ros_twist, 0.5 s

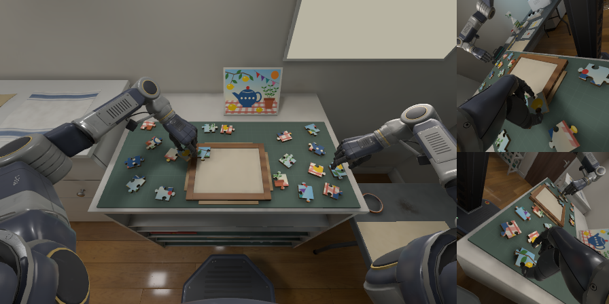R 443 -407 51, 0 3 -100, -7 100 3, 33, tips 15 14 125, 15 79 125, 6 44 74, -10 40 66, -21 39 59. L 497 149 70, -1 -3 -100, 50 87 -3, 27, tips 15 -17 125, 15 -75 125, 6 -44 68, -10 -41 61, -21 -40 56. Base. Head 0 54. Camera 107 -1 606, 59 0 -81, 0 -100 0

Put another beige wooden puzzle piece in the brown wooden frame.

right_twist: {linear: {x: 0.000, y: -0.003, z: -0.003}, angular: {x: 0.01, y: 0.00, z: 0.02}}
right_gripper: {position: 0.033}
right_thumb: {thumb_x: 0.000, thumb_y: 0.000, thumb_z: 0.000}
right_index: {index_x: 0.000, index_y: 0.000, index_z: 0.000}
right_middle: {middle_x: 0.000, middle_y: 0.000, middle_z: 0.000}
right_ring: {ring_x: 0.000, ring_y: 0.000, ring_z: 0.000}
right_little: {little_x: 0.000, little_y: 0.000, little_z: 0.000}
left_twist: {linear: {x: -0.033, y: -0.089, z: -0.009}, angular: {x: 0.01, y: 0.01, z: -1.34}}
left_gripper: {position: 0.012}
left_thumb: {thumb_x: 0.000, thumb_y: 0.000, thumb_z: 0.000}
left_index: {index_x: 0.000, index_y: 0.000, index_z: 0.000}
left_middle: {middle_x: 0.000, middle_y: 0.000, middle_z: 0.000}
left_ring: {ring_x: 0.000, ring_y: 0.000, ring_z: 0.000}
left_little: {little_x: 0.000, little_y: 0.000, little_z: 0.000}
cmd_vel: {linear: {x: 0.000, y: 0.000}, angular: {z: 0.000}}
head: {pan: 0.00, tilt: 0.00}
